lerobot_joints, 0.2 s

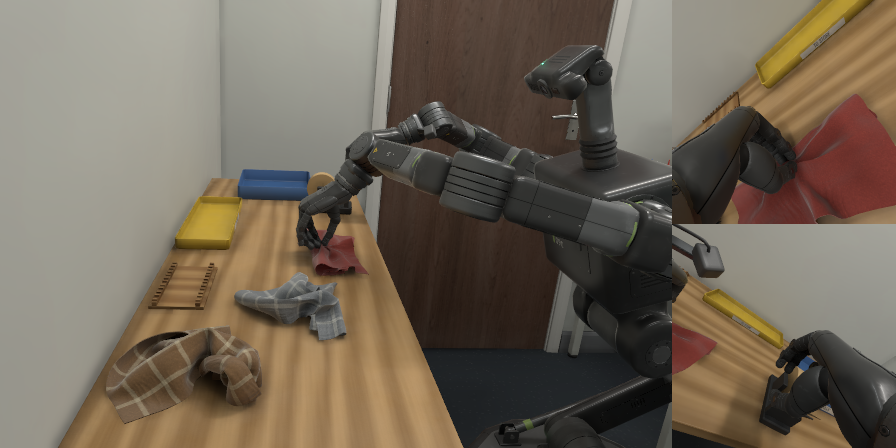R joints 132 84 -89 132 -122 69 -123, 527 -335 933, 42 -3 -91, 90 -7 42, 30, tips 15 24 124, 24 69 125, 6 70 125, -10 40 66, -21 39 59. L joints 122 -1 -98 70 71 -75 74, 643 -100 828, 0 0 -100, -100 2 0, 0, tips 16 -30 123, 21 -43 123, 4 -45 124, -12 -59 121, -28 -80 109. Torso joints 99. Base. Camera 710 984 1231, -9 -94 -32, -100 8 6
{"right_j1.pos": 131.6, "right_j2.pos": 83.6, "right_j3.pos": -89.4, "right_j4.pos": 131.5, "right_j5.pos": -122.0, "right_j6.pos": 68.7, "right_j7.pos": -122.7, "right_grip.pos": 32, "right_thumb_x.pos": 14.9, "right_thumb_y.pos": 24.1, "right_thumb_z.pos": 124.1, "right_index_x.pos": 23.8, "right_index_y.pos": 69.3, "right_index_z.pos": 125.1, "right_middle_x.pos": 6.2, "right_middle_y.pos": 69.6, "right_middle_z.pos": 125.0, "right_ring_x.pos": -9.9, "right_ring_y.pos": 40.0, "right_ring_z.pos": 65.9, "right_little_x.pos": -21.1, "right_little_y.pos": 39.1, "right_little_z.pos": 59.3, "left_j1.pos": 122.5, "left_j2.pos": -1.2, "left_j3.pos": -98.3, "left_j4.pos": 70.0, "left_j5.pos": 71.3, "left_j6.pos": -74.9, "left_j7.pos": 74.4, "left_grip.pos": 0, "left_thumb_x.pos": 15.6, "left_thumb_y.pos": -29.8, "left_thumb_z.pos": 122.6, "left_index_x.pos": 20.7, "left_index_y.pos": -43.2, "left_index_z.pos": 122.7, "left_middle_x.pos": 4.1, "left_middle_y.pos": -44.8, "left_middle_z.pos": 124.0, "left_ring_x.pos": -12.1, "left_ring_y.pos": -58.6, "left_ring_z.pos": 121.0, "left_little_x.pos": -27.6, "left_little_y.pos": -80.0, "left_little_z.pos": 109.1, "t1.pos": 99.4, "forward.pos": 0.0, "left.pos": 0.0, "turn_left.pos": 0.0}

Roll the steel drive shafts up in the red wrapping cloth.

{"right_j1.pos": 131.6, "right_j2.pos": 83.6, "right_j3.pos": -89.4, "right_j4.pos": 131.5, "right_j5.pos": -122.1, "right_j6.pos": 68.7, "right_j7.pos": -122.7, "right_grip.pos": 31, "right_thumb_x.pos": 14.6, "right_thumb_y.pos": 23.4, "right_thumb_z.pos": 124.3, "right_index_x.pos": 23.6, "right_index_y.pos": 69.8, "right_index_z.pos": 125.2, "right_middle_x.pos": 6.2, "right_middle_y.pos": 69.6, "right_middle_z.pos": 125.1, "right_ring_x.pos": -10.0, "right_ring_y.pos": 40.2, "right_ring_z.pos": 65.5, "right_little_x.pos": -20.8, "right_little_y.pos": 39.1, "right_little_z.pos": 59.3, "left_j1.pos": 122.5, "left_j2.pos": -1.2, "left_j3.pos": -98.3, "left_j4.pos": 70.0, "left_j5.pos": 71.3, "left_j6.pos": -74.9, "left_j7.pos": 74.4, "left_grip.pos": 0, "left_thumb_x.pos": 17.6, "left_thumb_y.pos": -46.8, "left_thumb_z.pos": 117.6, "left_index_x.pos": 19.7, "left_index_y.pos": -34.2, "left_index_z.pos": 118.7, "left_middle_x.pos": 5.1, "left_middle_y.pos": -39.8, "left_middle_z.pos": 122.0, "left_ring_x.pos": -12.1, "left_ring_y.pos": -56.5, "left_ring_z.pos": 121.0, "left_little_x.pos": -27.2, "left_little_y.pos": -77.6, "left_little_z.pos": 109.1, "t1.pos": 99.4, "forward.pos": 0.0, "left.pos": 0.2, "turn_left.pos": 0.0}
